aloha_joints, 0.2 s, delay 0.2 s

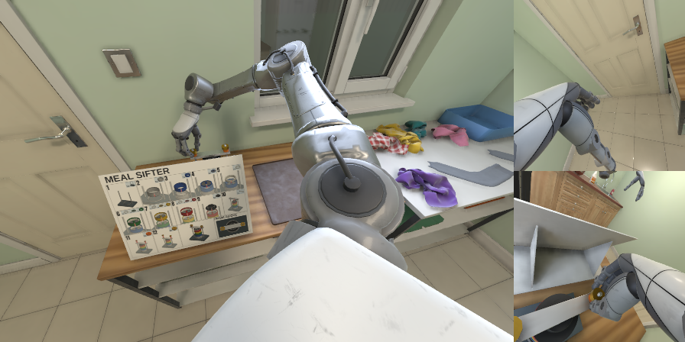R joints 86 70 -107 72 -27 67 79, 636 -324 200, 0 0 -100, -9 100 0, 20, tips 15 32 134, 27 66 135, 7 68 135, -11 47 60. L joints 14 81 20 132 80 -94 42, 490 449 372, 0 0 -100, -100 0 0, 104, tips 9 10 133, 25 -112 135, 6 -113 135, -11 -113 131. Torso joints 705. Base. Head -51 45. Camera 106 -64 626, 44 -55 -71, -78 -62 0
[0.245, 1.414, 0.354, 2.310, 1.395, -1.644, 0.738, 1.00, 0.009, 0.010, 0.133, 0.025, -0.112, 0.135, 0.006, -0.113, 0.135, -0.011, -0.113, 0.131, 1.502, 1.225, -1.866, 1.252, -0.476, 1.168, 1.383, 0.19, 0.015, 0.032, 0.134, 0.027, 0.066, 0.135, 0.007, 0.068, 0.135, -0.011, 0.047, 0.060, 0.705, 0.000, 0.000, 0.000, -0.898, 0.787]

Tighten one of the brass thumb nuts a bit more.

[0.245, 1.414, 0.353, 2.309, 1.394, -1.643, 0.738, 1.00, 0.009, 0.010, 0.133, 0.025, -0.112, 0.135, 0.006, -0.113, 0.135, -0.011, -0.113, 0.131, 1.509, 1.280, -1.876, 1.343, -0.480, 1.013, 1.552, 0.04, 0.018, 0.066, 0.120, 0.023, 0.049, 0.128, 0.006, 0.053, 0.129, -0.011, 0.047, 0.060, 0.705, 0.000, 0.000, 0.000, -0.895, 0.786]
